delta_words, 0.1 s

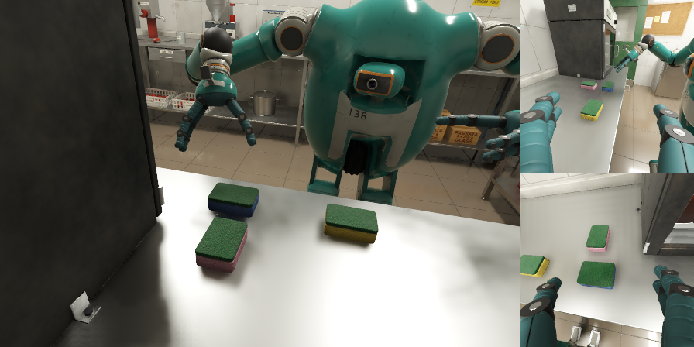R -81 253 574, 7 71 -70, -99 13 4, 126, tips 0 -75 146, 12 74 147, -12 74 147. L 390 192 516, -98 17 -2, -2 2 100, 126, tips 0 75 145, 12 -74 147, -12 -74 147. Camera 377, 2 50 87, 100 -5 0

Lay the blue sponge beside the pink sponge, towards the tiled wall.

R right 19 down 27 near 27 tipaway 3 cw 6 tipleft 4t500500500i500500500m500500500 L right 0 tipaway 0
